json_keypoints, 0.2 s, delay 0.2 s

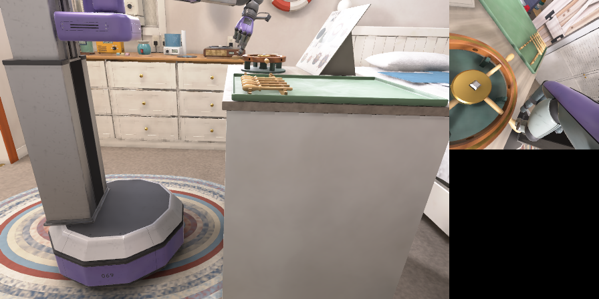R 588 111 950, -25 21 -95, -23 -96 -15, 0, tips 14 35 122, 16 64 123, 7 33 74, -8 30 67, -18 31 59. Base. Camera 340 -1189 1020, 13 91 -39, 99 -13 2
{"arm": {"points": [618.0, 86.1, 1063.1, 590.2, 120.5, 951.1, 585.7, 101.3, 948.1], "thumb": [14.1, 34.8, 122.4], "index": [16.0, 63.8, 122.5], "middle": [6.7, 33.2, 74.2], "ring": [-8.2, 29.5, 66.7], "little": [-18.0, 30.7, 59.1]}, "base": [0.0, 0.0, 0.000]}

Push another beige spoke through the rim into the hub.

{"arm": {"points": [607.0, -17.4, 1075.3, 581.1, 27.1, 966.0, 575.0, -0.6, 960.0], "thumb": [15.1, 27.8, 122.4], "index": [15.0, 67.8, 123.5], "middle": [5.8, 36.1, 85.8], "ring": [-8.2, 29.5, 75.9], "little": [-16.9, 30.6, 66.6]}, "base": [-0.1, 0.0, 0.000]}
